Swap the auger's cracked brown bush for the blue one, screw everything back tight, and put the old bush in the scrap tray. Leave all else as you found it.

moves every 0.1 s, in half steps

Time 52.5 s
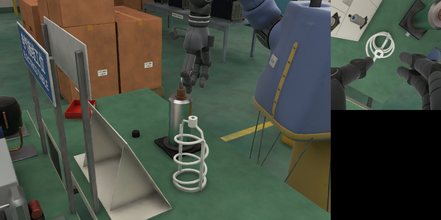C526 R520592481498600500545501589045t500465676i515533678m485532678e530470592

R491428584497452512500e548452603
R489440592497452512500e547460609
R489454600499454512500
R491468603501454515500
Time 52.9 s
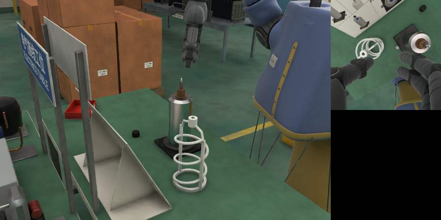C526 R516577502489599494506506600044t500466677i515533678m485532678e541461616

R490488605503454515500
R491508603503456515500e526502609
R496538589503456515500e514510591
R500564572505456515500e497518567
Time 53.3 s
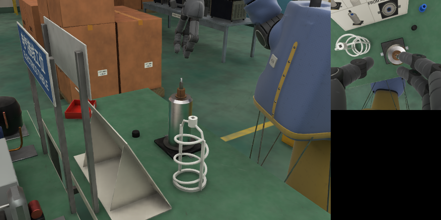C526 R514579524480598489472505596044t500466677i515533678m485532678e546460639

R504578546505460515500e481522537
R505582524505466513500e471524512
R506590510504472511500e458526488
R503598503504476511500e449530474
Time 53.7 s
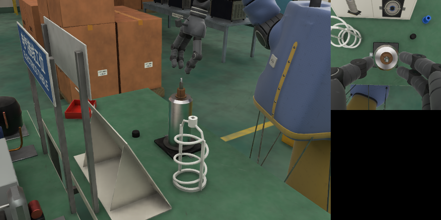C526 R514596531474596486448498585044t500466677i515533678m485532678e541465642

R504596501503484507500e442532466
R504586499e446534465
R502564498500498502500
R502542498
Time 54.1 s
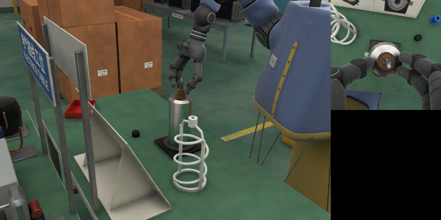C526 R514614531473595485442496581044t500466677i515533678m485532678e530471635

R504518499
hold
hold
hold
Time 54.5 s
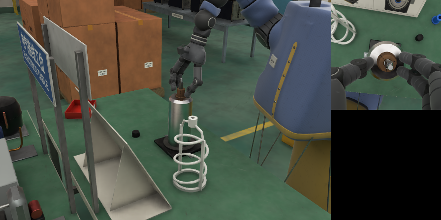C526 R514617531472595485441496581044t500466677i515533678m485532678e528472633

R500498498t500505500i500497501m500497501
Rt500513500i500489501m500489501
Ri500488500m500488500
Ri500487500m500488500
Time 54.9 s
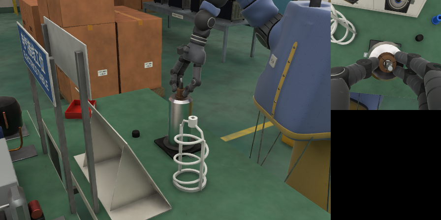C526 R514618531472595485441496581026t500476677i515525679m485524679e528472633

Rt500501500i500494500m500494500
Rt500506497i500496498m500496498
R502498498t500518493i500488495m500488495
Rt500529487i500480491m500480491
Rt500531485i500477490m500478490
